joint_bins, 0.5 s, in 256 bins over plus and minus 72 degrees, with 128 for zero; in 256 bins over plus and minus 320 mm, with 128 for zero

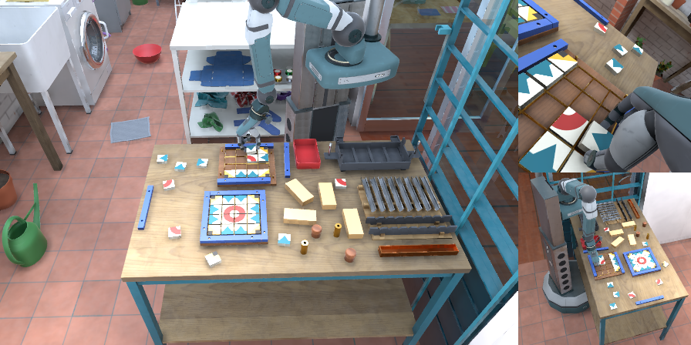R joints 91 59 130 -33 18, 80 -369 44, 18 18 -97, -25 -94 -23, 23, tips 15 20 124, 15 71 126, 6 45 64. Torso joints 818. Base. Camera 1234 -684 1067, -69 21 -70, 29 96 0

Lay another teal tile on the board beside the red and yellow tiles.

128 129 127 127 128 23 128 126 129 128 130 128 128 128 128 128 128 128 128
